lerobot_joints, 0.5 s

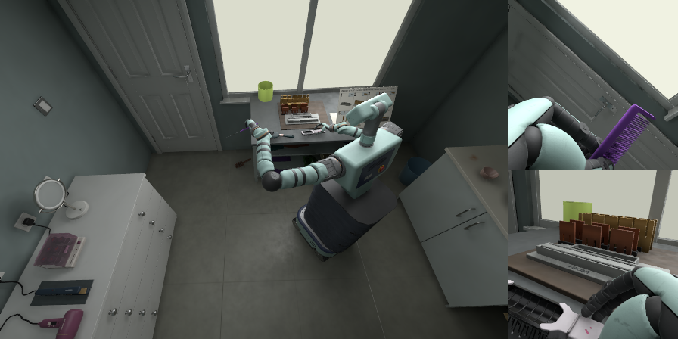R joints 16 42 -24 116 28 -49 94, 513 -172 788, 32 62 -72, 94 -33 13, 29, tips 13 18 105, 18 56 105, 3 61 106. L joints 34 107 -19 117 54 -38 78, 564 390 1091, 57 0 -82, -82 1 -57, 0, tips 13 -31 104, 18 -41 105, 3 -42 105. Torso joints 195. Base. Camera -265 820 1996, 50 -27 -82, -52 -85 -4
{"right_j1.pos": 15.8, "right_j2.pos": 41.7, "right_j3.pos": -24.1, "right_j4.pos": 116.0, "right_j5.pos": 27.7, "right_j6.pos": -49.4, "right_j7.pos": 93.9, "right_grip.pos": 36, "right_thumb_x.pos": 13.3, "right_thumb_y.pos": 17.6, "right_thumb_z.pos": 104.6, "right_index_x.pos": 17.7, "right_index_y.pos": 56.4, "right_index_z.pos": 105.2, "right_middle_x.pos": 3.5, "right_middle_y.pos": 61.3, "right_middle_z.pos": 105.6, "left_j1.pos": 33.9, "left_j2.pos": 107.1, "left_j3.pos": -18.7, "left_j4.pos": 117.4, "left_j5.pos": 53.8, "left_j6.pos": -37.8, "left_j7.pos": 78.2, "left_grip.pos": 0, "left_thumb_x.pos": 12.9, "left_thumb_y.pos": -31.0, "left_thumb_z.pos": 103.9, "left_index_x.pos": 18.3, "left_index_y.pos": -41.3, "left_index_z.pos": 105.2, "left_middle_x.pos": 3.4, "left_middle_y.pos": -42.3, "left_middle_z.pos": 105.2, "t1.pos": 194.8, "forward.pos": 0.0, "left.pos": 0.0, "turn_left.pos": 0.0}

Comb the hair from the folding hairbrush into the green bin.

{"right_j1.pos": 15.8, "right_j2.pos": 41.6, "right_j3.pos": -24.1, "right_j4.pos": 116.0, "right_j5.pos": 27.7, "right_j6.pos": -49.4, "right_j7.pos": 93.9, "right_grip.pos": 58, "right_thumb_x.pos": 13.3, "right_thumb_y.pos": 10.3, "right_thumb_z.pos": 104.6, "right_index_x.pos": 17.7, "right_index_y.pos": 69.4, "right_index_z.pos": 105.2, "right_middle_x.pos": 3.4, "right_middle_y.pos": 69.2, "right_middle_z.pos": 105.6, "left_j1.pos": 33.8, "left_j2.pos": 107.2, "left_j3.pos": -18.7, "left_j4.pos": 117.4, "left_j5.pos": 53.8, "left_j6.pos": -37.8, "left_j7.pos": 78.2, "left_grip.pos": 0, "left_thumb_x.pos": 14.2, "left_thumb_y.pos": -43.2, "left_thumb_z.pos": 99.3, "left_index_x.pos": 17.4, "left_index_y.pos": -36.2, "left_index_z.pos": 103.7, "left_middle_x.pos": 3.7, "left_middle_y.pos": -37.8, "left_middle_z.pos": 102.8, "t1.pos": 194.8, "forward.pos": -0.1, "left.pos": 0.0, "turn_left.pos": 0.0}
